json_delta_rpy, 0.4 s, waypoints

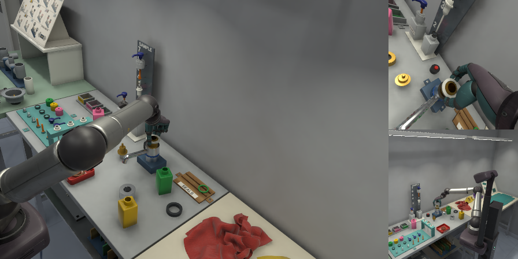R 615 -83 139, 1 0 -100, 96 29 1, 51, tips 15 13 124, 24 79 126, 6 79 125, -10 42 56, -22 41 51. Base. Camera -160 -702 857, 72 41 -55, 56 -82 13

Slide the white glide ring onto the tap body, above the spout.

{"arm": {"position": {"x": -0.8, "y": 0.2, "z": -12.2}, "grip": 0.38, "thumb": {"thumb_x": 1.0, "thumb_y": 11.6, "thumb_z": -1.1}, "index": {"index_x": -0.6, "index_y": -6.2, "index_z": -0.5}, "middle": {"middle_x": 0.0, "middle_y": -6.2, "middle_z": -1.1}, "ring": {"ring_x": -0.2, "ring_y": 0.2, "ring_z": -0.1}, "little": {"little_x": 0.7, "little_y": -0.8, "little_z": 0.4}}}
